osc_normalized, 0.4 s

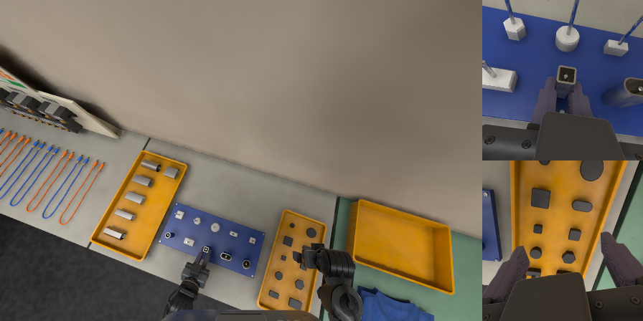R 140 -250 173, 0 0 -100, 0 -100 0, 94. L 140 150 56, 75 -25 -62, -32 -95 0, 19. Base. Head 0 69. Camera 216 0 941, 36 0 -93, 0 -100 0

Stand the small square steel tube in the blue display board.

[0.000, 0.000, 0.000, 0.000, 0.000, 0.000, -1.00, 0.001, -0.001, -0.013, 0.000, 0.000, 0.014, 0.26, 0.000, 0.000, 0.000, 0.000, 0.000]
